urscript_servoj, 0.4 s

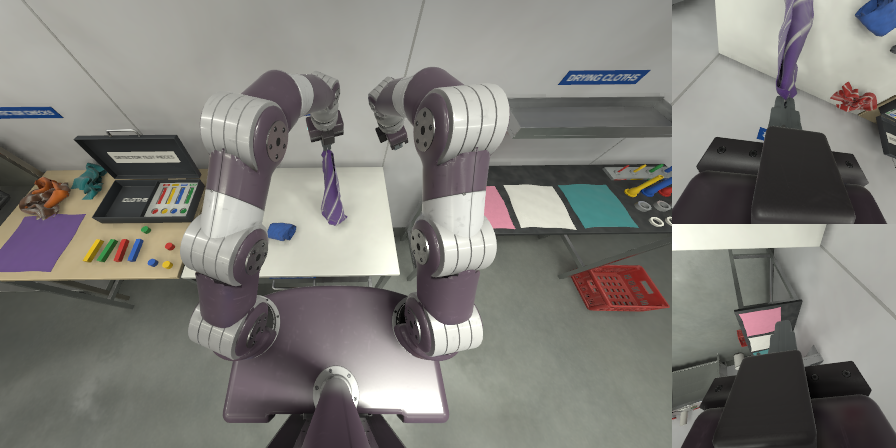R joints -10 37 -7 92 -34 48 -73, 583 -195 1270, 33 -37 -87, 93 28 23, 0. L joints -20 34 4 78 -9 47 -140, 583 30 1270, 34 0 -94, -25 97 -8, 2. Torso joints 903. Base. Head 0 60. Camera 11 0 1762, 50 0 -87, 0 -100 0
servoj([-0.1691, 0.6395, -0.1271, 1.5971, -0.5992, 0.8336, -1.2716]) # right
rq_move(255) # right
servoj([-0.3437, 0.5894, 0.0623, 1.3528, -0.1635, 0.8173, -2.4410]) # left
rq_move(249) # left
set_torso([0.903])
set_base([0.000, 0.000, 0.0000])
set_head([0.0003, 1.0477])

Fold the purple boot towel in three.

servoj([-0.1693, 0.6372, -0.1267, 1.5998, -0.5999, 0.8327, -1.2704]) # right
servoj([-0.3584, 0.5060, 0.0813, 1.4444, -0.1540, 0.8227, -2.4305]) # left
rq_move(247) # left
set_base([0.000, 0.000, 0.0001])
